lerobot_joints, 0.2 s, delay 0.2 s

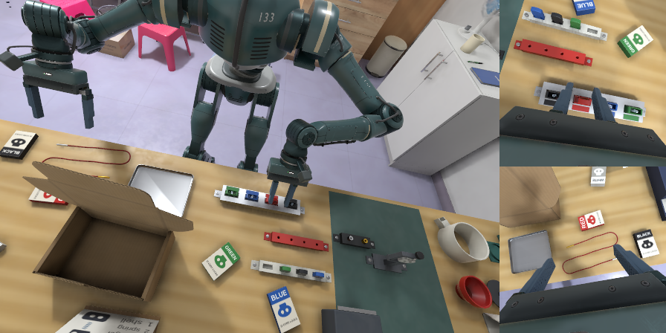R joints 26 56 -2 121 -121 101 24, 458 -358 181, 50 4 -87, 7 -100 0, 110. L joints 58 56 -68 122 -136 82 66, 479 229 79, 51 4 -86, 6 -100 -1, 36. Torso joints 338. Base. Camera 776 89 676, -54 5 -84, -19 97 18
{"right_j1.pos": 25.8, "right_j2.pos": 55.9, "right_j3.pos": -2.3, "right_j4.pos": 120.9, "right_j5.pos": -121.1, "right_j6.pos": 100.6, "right_j7.pos": 24.1, "right_grip.pos": 100, "left_j1.pos": 57.7, "left_j2.pos": 56.1, "left_j3.pos": -67.6, "left_j4.pos": 122.0, "left_j5.pos": -135.9, "left_j6.pos": 82.0, "left_j7.pos": 65.9, "left_grip.pos": 33, "t1.pos": 337.6, "forward.pos": 0.0, "left.pos": 0.0, "turn_left.pos": 0.0}

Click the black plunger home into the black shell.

{"right_j1.pos": 25.8, "right_j2.pos": 55.9, "right_j3.pos": -2.3, "right_j4.pos": 120.9, "right_j5.pos": -121.1, "right_j6.pos": 100.6, "right_j7.pos": 24.1, "right_grip.pos": 100, "left_j1.pos": 61.9, "left_j2.pos": 54.1, "left_j3.pos": -64.6, "left_j4.pos": 103.2, "left_j5.pos": -129.2, "left_j6.pos": 75.0, "left_j7.pos": 50.2, "left_grip.pos": 36, "t1.pos": 337.6, "forward.pos": 0.0, "left.pos": -0.1, "turn_left.pos": 0.0}
